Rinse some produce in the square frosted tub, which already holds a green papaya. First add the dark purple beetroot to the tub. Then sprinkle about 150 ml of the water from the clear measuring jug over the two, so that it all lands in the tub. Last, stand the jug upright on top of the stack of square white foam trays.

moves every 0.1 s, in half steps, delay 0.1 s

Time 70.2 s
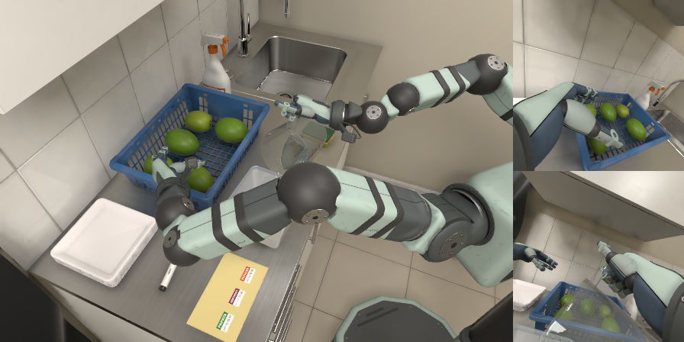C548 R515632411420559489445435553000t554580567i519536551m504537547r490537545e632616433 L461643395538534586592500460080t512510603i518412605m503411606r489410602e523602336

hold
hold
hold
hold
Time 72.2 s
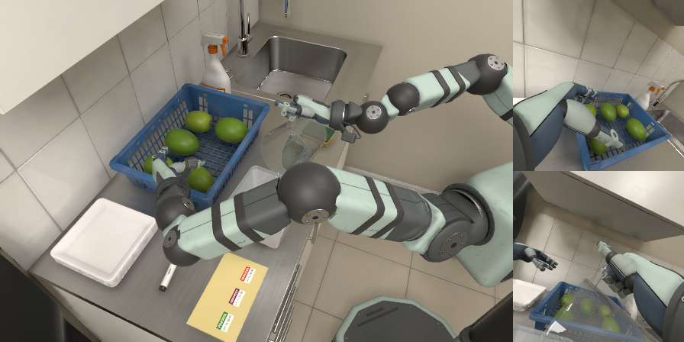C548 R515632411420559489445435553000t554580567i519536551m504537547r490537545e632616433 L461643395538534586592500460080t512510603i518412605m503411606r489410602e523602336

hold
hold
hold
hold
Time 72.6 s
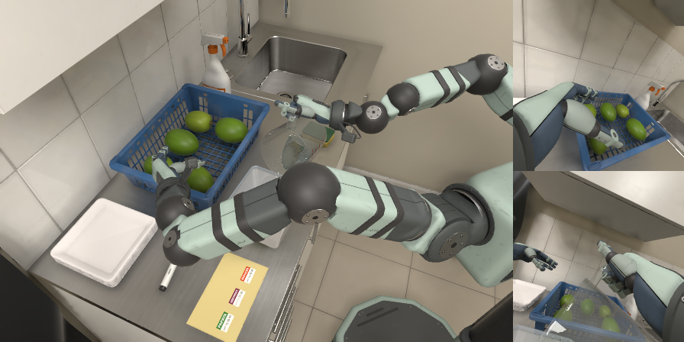C548 R515632411420559489445435553000t554580567i519536551m504537547r490537545e632616433 L461643395538534586592500460080t512510603i518412605m503411606r489410602e523602336

hold
hold
hold
hold
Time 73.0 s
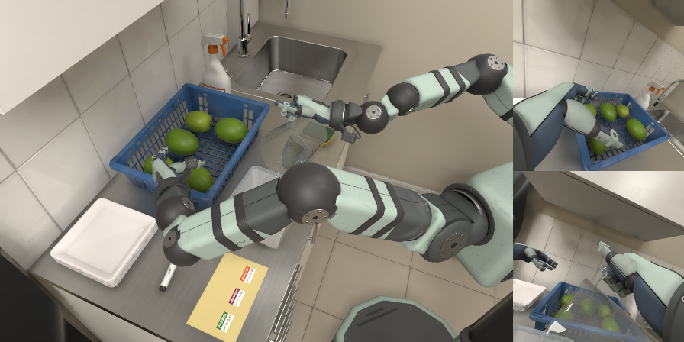C548 R515632411420559489445435553000t554580567i519536551m504537547r490537545e632616433 L461643395538534586592500460080t512510603i518412605m503411606r489410602e523602336

hold
hold
hold
hold
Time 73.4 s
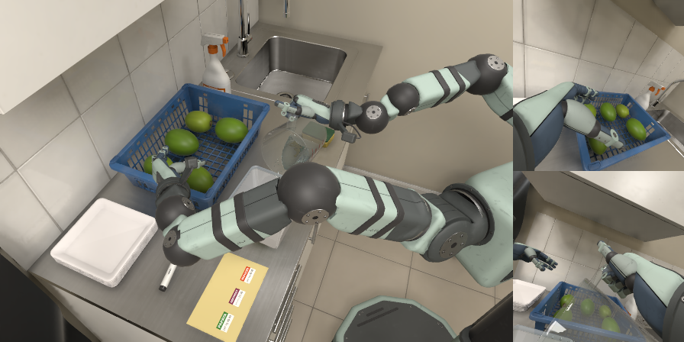C548 R515632411420559489445435553000t554580567i519536551m504537547r490537545e632616433 L461643395538534586592500460080t512510603i518412605m503411606r489410602e523602336

hold
hold
hold
hold
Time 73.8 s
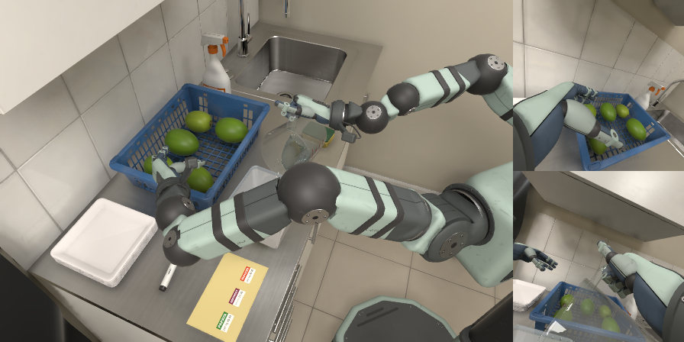C548 R515632411420559489445435553000t554580567i519536551m504537547r490537545e632616433 L461643395538534586592500460080t512510603i518412605m503411606r489410602e523602336

hold
hold
hold
hold
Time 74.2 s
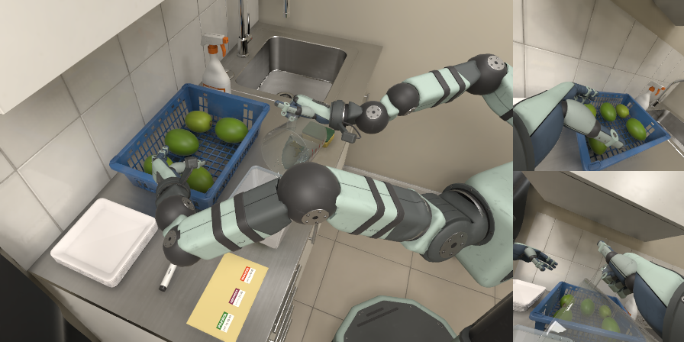C548 R515632411420559489445435553000t554580567i519536551m504537547r490537545e632616433 L461643395538534586592500460080t512510603i518412605m503411606r489410602e523602336

hold
hold
hold
hold
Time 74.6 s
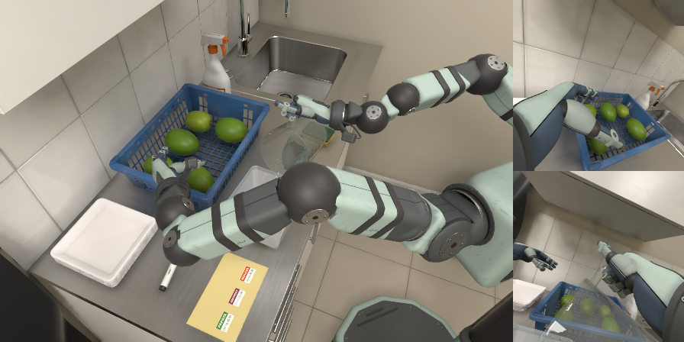C548 R515632411420559489445435553000t554580567i519536551m504537547r490537545e632616433 L461643395538534586592500460080t512510603i518412605m503411606r489410602e523602336

hold
hold
hold
hold
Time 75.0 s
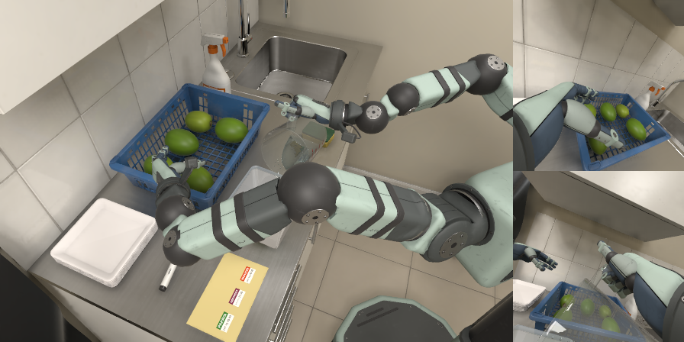C548 R515632411420559489445435553000t554580567i519536551m504537547r490537545e632616433 L461643395538534586592500460080t512510603i518412605m503411606r489410602e523602336

hold
hold
hold
hold
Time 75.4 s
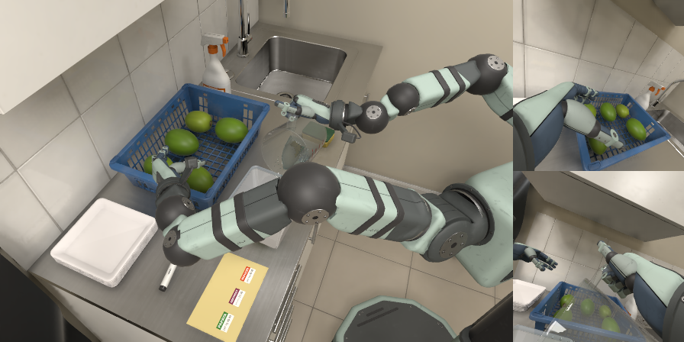C548 R515632411420559489445435553000t554580567i519536551m504537547r490537545e632616433 L461643395538534586592500460080t512510603i518412605m503411606r489410602e523602336

hold
hold
hold
hold
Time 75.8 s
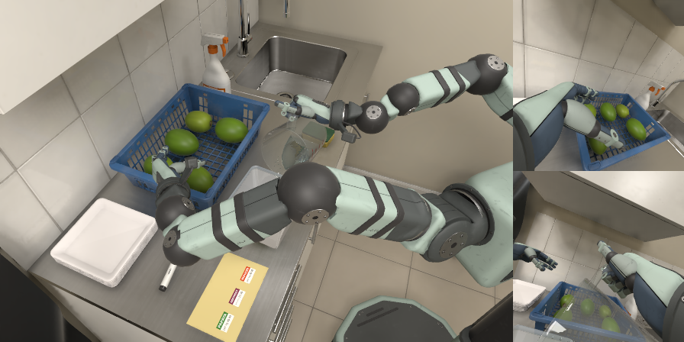C548 R515632411420559489445435553000t554580567i519536551m504537547r490537545e632616433 L461643395538534586592500460080t512510603i518412605m503411606r489410602e523602336

Lt500502499i500497498m500499499
Lt500507497i500490495m500495497r500498499
Lt500514492i500483490m500487492r500493496
Lt499516489i500481488m500485490r500485490
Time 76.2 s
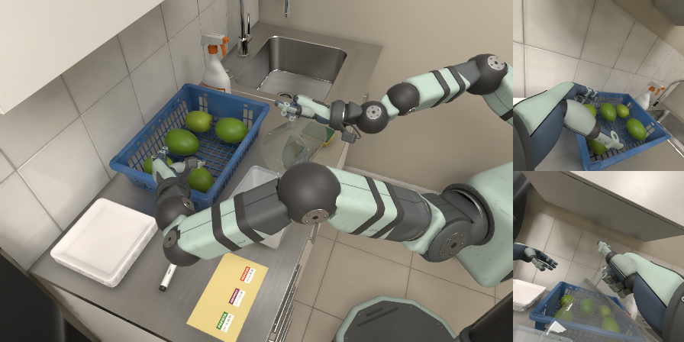C548 R515632411420559489445435553000t554580567i519536551m504537547r490537545e632616433 L461643395538534586592500460080t513512602i518411604m503409604r489409602e523602336

Lt499514489i500485489m500486490r500483488
Lt500508492i500490491m500490492
Li500493493r500493494
Li500495495
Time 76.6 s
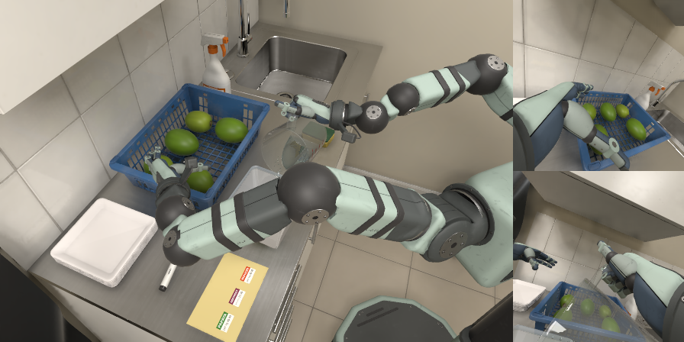C548 R515632411420559489445435553000t554580567i519536551m504537547r490537545e632616433 L461643395538534586592500460080t512530590i518393595m503392593r489392591e523602336

Li500496495
Li500496495
R508498503496500502500 Li500497495
R513498510489500507500
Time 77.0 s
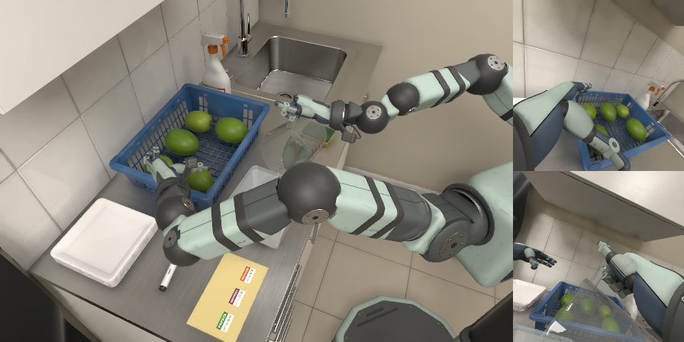C548 R515632411420559489445435553000t554580567i519536551m504537547r490537545e632616433 L461643395538534586592500460080t512531589i517390592m503389591r489389588e523602336

R518498519481500511500
R520496526473500514500 Li500501500
R520492529471500518500
R520488529469500519500
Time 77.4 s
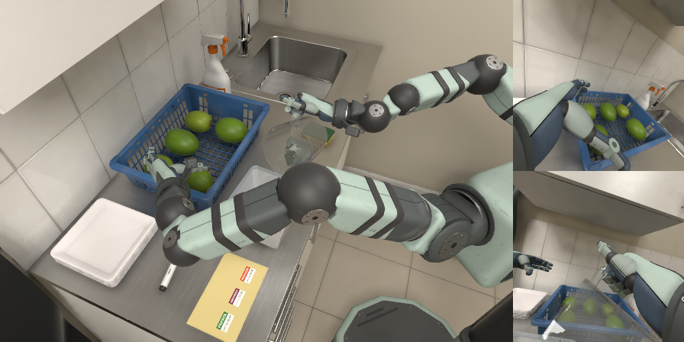C548 R517632414416551482450439561000t554580567i519536551m504537547r490537545e635620437 L461643395538534586592500460080t512531589i518388588m503389591r489389588e523602336

R519486528469502519500
R516488528469502519500
R512492533469506519500
R510496536471508520500
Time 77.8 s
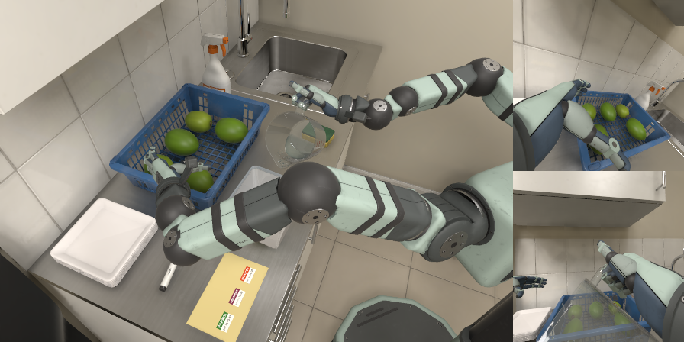C548 R520630420410533473458447574000t555580567i519536551m504537547r490537545e639626443 L461643395538534586592500460080t512531589i518390590m503389591r489389588e523602336

R506500538473510522500
R505504539473512522500
R505508539473514522500e490544500 L516500505
R503508541473514522500 L537502514504498498500
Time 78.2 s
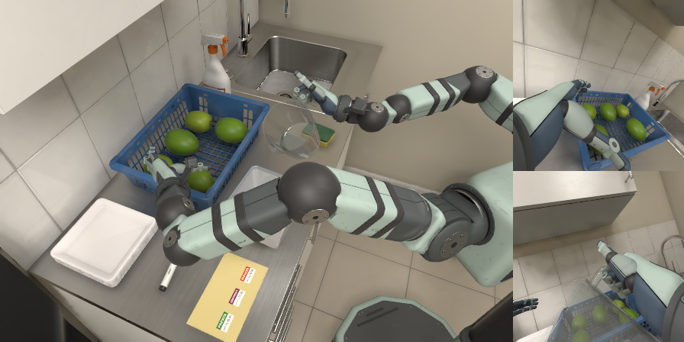C548 R521629428404514474471458586000t555580567i519536551m504537547r490537545e639632445 L461643395538534586592500460080t512531589i518390590m503389591r489389588e523602336

R505508542474514523500i500501497 L562504528507498498500
R505506542474514523500r499501498 L583506540510498497500
R503508541473514522500 L595506545510498497500
R502508540473514522500r500501498 L598508544511498496500
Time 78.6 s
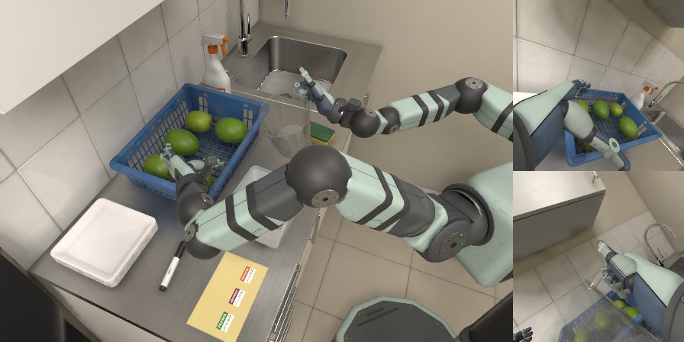C548 R521631438402494483485471595000t555580567i519536551m504537547r490537544e637640444 L471644401537530588592500462080t512531589i518390590m503389591r489389588e527595340

R500508538473514522500r500501498 L595508545511498496500
R500510538474514520500 L595510545509500495500
R501506534478512518500r500501498 L595510545509500495500
R503504528482510516500 L595508545511498496500
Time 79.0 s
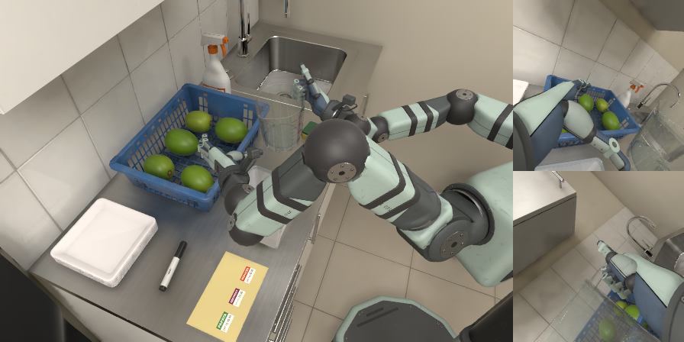C548 R520632447403477495498489599000t555580567i519536551m504537547r489537544e633646440 L490646410535522591593500464080t512531589i518390590m503389591r489389588e532589345

R503500515487508510500 L584506539510498497500
Rr500501498 L564504528507500498500
L542502515504500498500
L519500505
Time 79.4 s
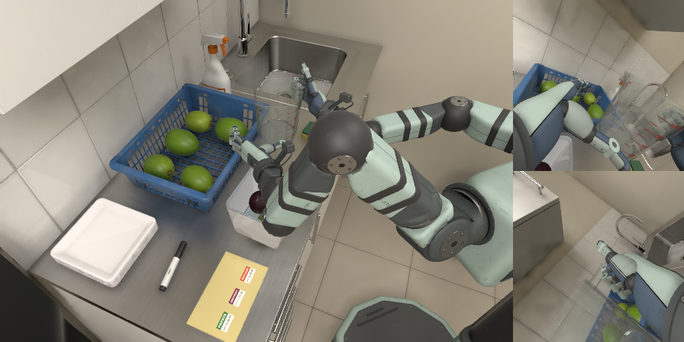C548 R520633451405469503504498600000t555580567i519536551m504537547r490536544e631649437 L507648419535515593594500465080t512531589i518390590m503389591r489389588e533588347

R504498498499500502500r500501498
hold
hold
hold
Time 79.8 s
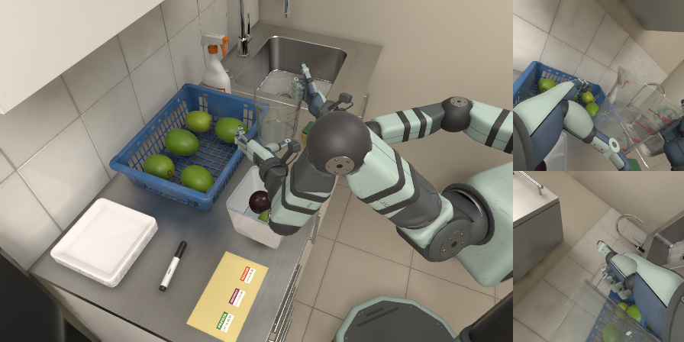C548 R520633451405469503504498600000t555580567i519536551m504537547r490536543e631649437 L509648420534514593594500465080t512531589i518390590m503389591r489389588e533588348

L506496499
R505496497
hold
hold
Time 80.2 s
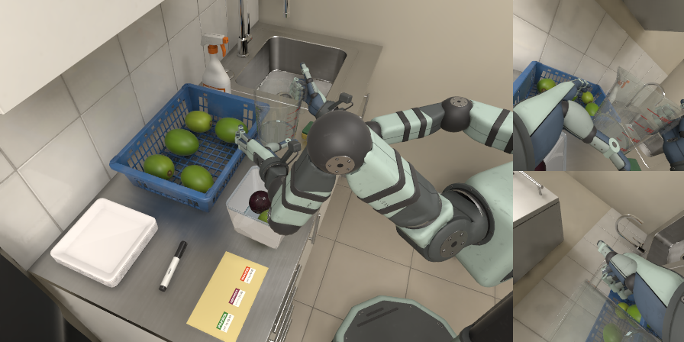C548 R520633451405469503504498600000t555580567i519536551m504537547r490536543e631649437 L509648420535514593594500465080t512531589i518390590m503389591r489389588e533588348

L506500502
L514504518
L520508536
L519508543
